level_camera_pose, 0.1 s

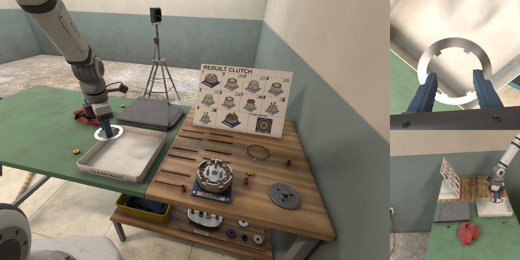R -308 389 550, 0 100 1, 60 1 -80, 47. Base. Camera 1333, 2 57 82, 100 -3 0
R423597388500600501560501420047 B500500500

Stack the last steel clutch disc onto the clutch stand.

R436597383500600501556500417051
